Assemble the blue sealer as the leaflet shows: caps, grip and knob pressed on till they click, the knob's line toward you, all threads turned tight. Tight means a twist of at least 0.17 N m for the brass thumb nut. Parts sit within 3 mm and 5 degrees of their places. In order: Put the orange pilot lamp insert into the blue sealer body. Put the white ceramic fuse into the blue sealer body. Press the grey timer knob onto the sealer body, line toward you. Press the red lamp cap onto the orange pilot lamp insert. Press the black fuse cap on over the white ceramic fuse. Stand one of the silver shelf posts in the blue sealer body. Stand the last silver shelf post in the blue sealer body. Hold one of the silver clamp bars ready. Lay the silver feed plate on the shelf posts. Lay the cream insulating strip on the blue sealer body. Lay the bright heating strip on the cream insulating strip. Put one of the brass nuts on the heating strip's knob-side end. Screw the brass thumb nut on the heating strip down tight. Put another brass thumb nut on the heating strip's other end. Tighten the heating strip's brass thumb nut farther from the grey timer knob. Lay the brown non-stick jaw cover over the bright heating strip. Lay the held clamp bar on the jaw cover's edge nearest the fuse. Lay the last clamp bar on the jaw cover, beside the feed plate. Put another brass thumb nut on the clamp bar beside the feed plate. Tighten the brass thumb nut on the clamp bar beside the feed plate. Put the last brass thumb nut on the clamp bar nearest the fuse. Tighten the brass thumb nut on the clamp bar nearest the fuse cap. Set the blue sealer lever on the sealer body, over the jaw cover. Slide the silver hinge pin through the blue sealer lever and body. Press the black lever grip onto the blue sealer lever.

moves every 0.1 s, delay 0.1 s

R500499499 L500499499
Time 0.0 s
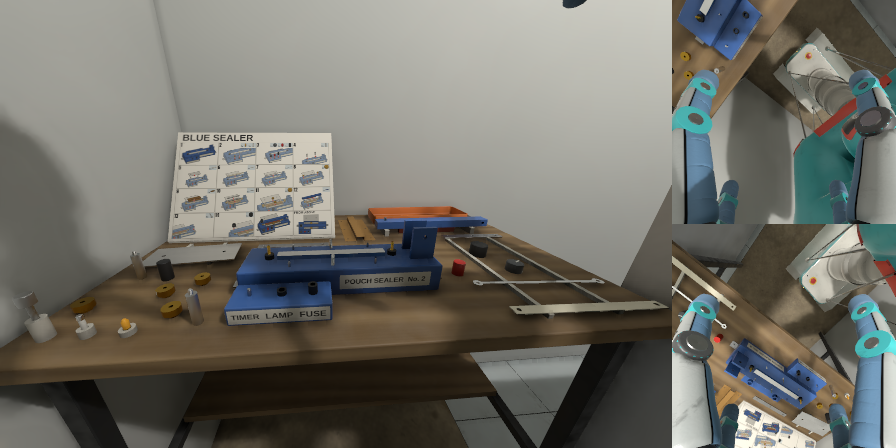C520 R544476278500600499400500499126t500427623i572500623m500572623r428500623e615434265 L483468271500600499600500500126t500573623i573500623m500427623r427500623e413428274 E500520

R500497499 L500497499
R500494499e500501504 L500494499e501499502
R500489499e500499506 L500489499e501497504
R500485499e499494506 L500485499e501492504
R500481499e499490505 L500481499e501488503
R500477499e499487504 L500477498e502485502
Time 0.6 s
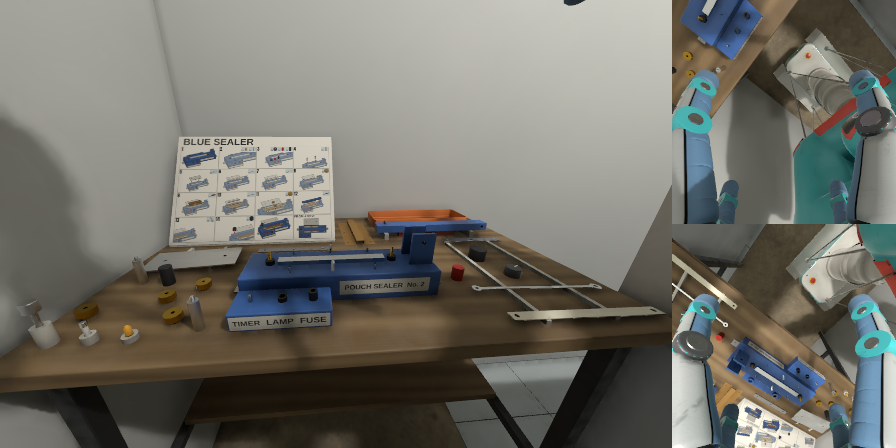C520 R545475278500600499400500499126t500427623i572500623m500572623r428500623e614437266 L483468271500600499600500500126t500573623i573500623m500427623r427500623e413430275 E500520

R500474499e498485504 L500474498e502483501
R500474499e498484503 L500474499e502482501
R500476499e499483502 L500476500e501482501
R500478499e499483502 L500479499e501483501
R500479499e499484502 L500479499e501482501
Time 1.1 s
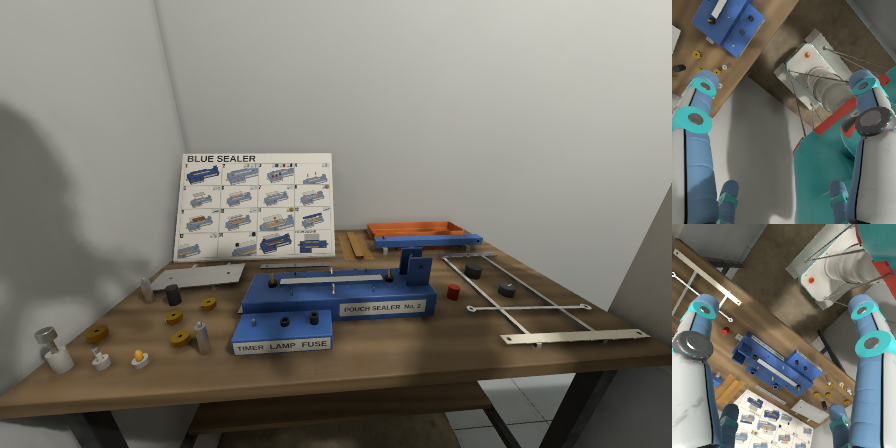C520 R544474278500600499400500499126t500427623i572500623m500572623r428500623e614440268 L483467271500600499600500500126t500573623i573500623m500427623r427500623e414433276 E500520

R500478499e499483502 L500478499e501482501
R500477499e499482502 L500477499e501481501
R500477499e499482502 L500477499e501481501
R500478499e499482502 L500478499e501481501
R500478499e499482502 L500478499e501481501
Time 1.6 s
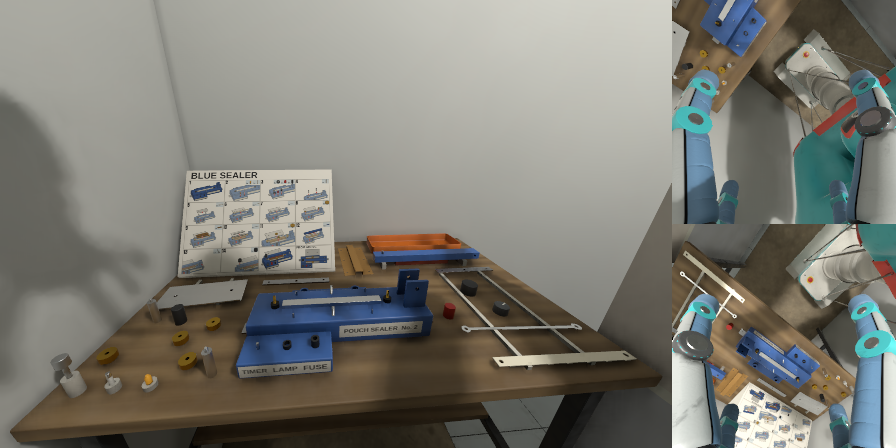C520 R545474278500600499400500499126t500427623i572500623m500572623r428500623e613442269 L483467271500600499600500500126t500573623i573500623m500427623r427500623e415434277 E500520

R500477499e499481502 L500477499e501481501
R500478499e499481502 L500477499e501481501
R500478500e499481502 L500478499e500481501
R500477500e499481502 L500477499e501480501
R500476499e499481502 L500477499e501480501
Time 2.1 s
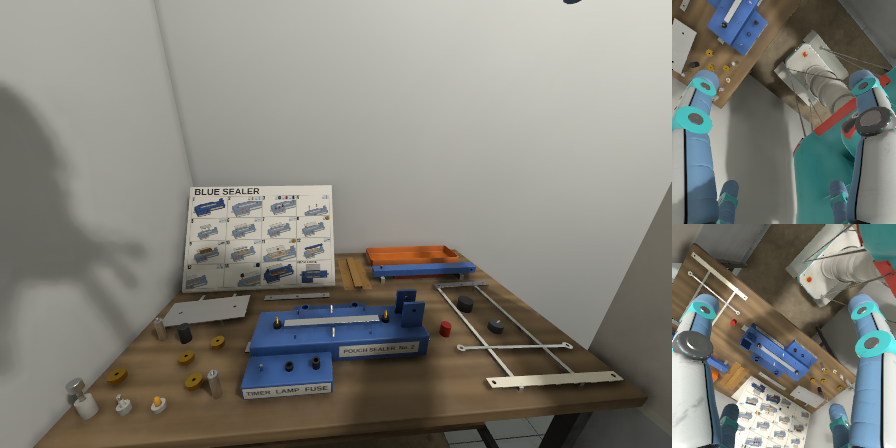C520 R544475279500600499400500499126t500427623i572500623m500572623r428500623e613443270 L483468271500600499600500500126t500573623i573500623m500427623r427500623e415435277 E500520

R500476499e499481502 L500476499e501480501
R500477499e499481502 L500477499e501480501
R500477499e499481502 L500477499e501480501
R500477499e499482502 L500477499e501481501
R500478499e499483502 L500478499e501482501
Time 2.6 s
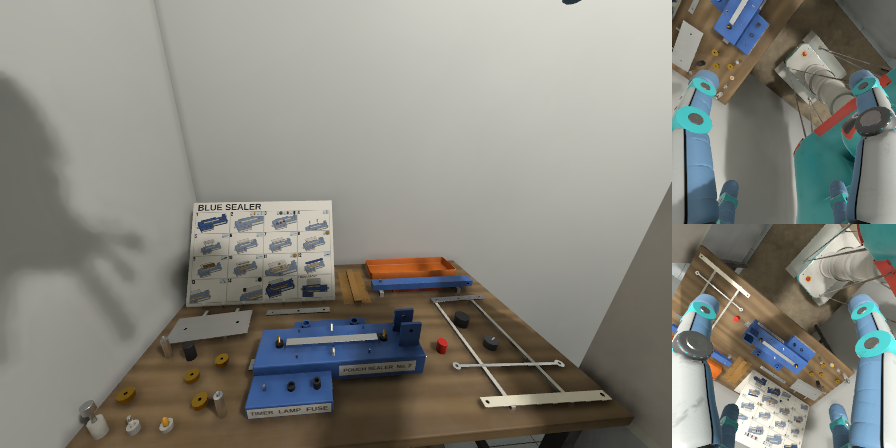C520 R544475279500600499400500499126t500427623i572500623m500572623r428500623e612445271 L483468271500600500600500500126t500573623i573500623m500427623r427500623e416436278 E500520

R500480499e499484502 L500480499e501483502
R500479499e499483503 L500479499e501483502
R500479499e499483503 L500479499e501482502
R500481499e499484503 L500481499e500483502
R500486499e499488503 L500485499e500487503
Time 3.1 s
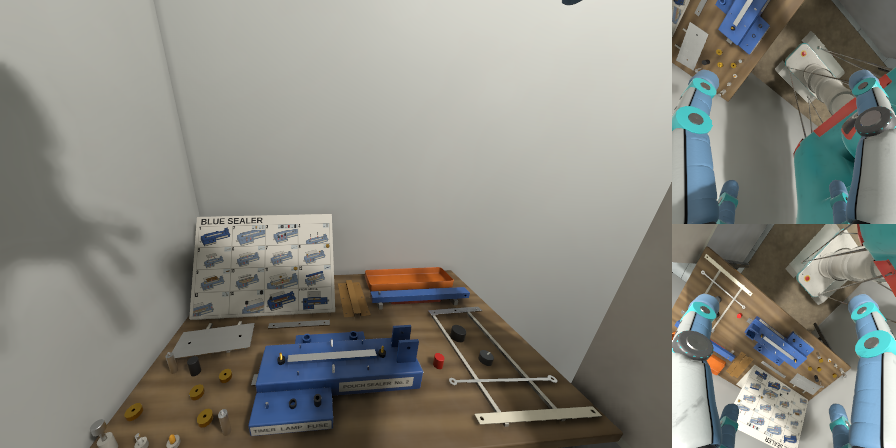C520 R544475279500600499400500499126t500427623i572500623m500572623r428500623e612448273 L483468271500600499600500500126t500573623i573500623m500427623r427500623e416438279 E500520

R500490499e499494503 L500490499e501493503
Re499499502 L500495499
hold
hold
hold
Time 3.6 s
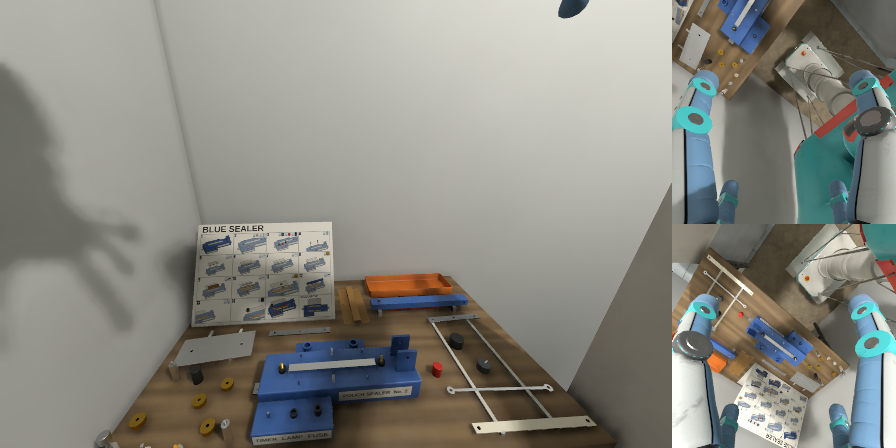C520 R544477279500600499400500499126t500427623i572500623m500572623r428500623e612450273 L483469271500600499600500500126t500573623i573500623m500427623r427500623e416440280 E500520

hold
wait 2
R499501501500499500500
R498505503501498500500
R497509506501497501500e498513506
R496513509501496501500e497519509
